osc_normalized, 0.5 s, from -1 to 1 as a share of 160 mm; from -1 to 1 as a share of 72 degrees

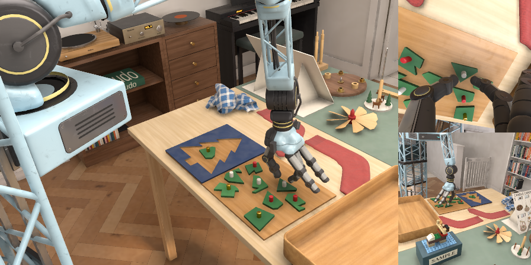R 676 -195 63, -1 -5 -100, -8 -100 6, 26, tips 0 -26 176, 30 122 159, 0 23 178, -30 122 159. Camera -253 -632 861, 66 55 -52, 59 -80 -9

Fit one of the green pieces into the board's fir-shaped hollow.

[0.003, 0.002, -0.127, 0.000, 0.000, 0.000, 0.77, 0.000, 0.024, -0.001, 0.000, -0.008, 0.008, 0.000, -0.027, -0.001, 0.000, -0.009, 0.008]
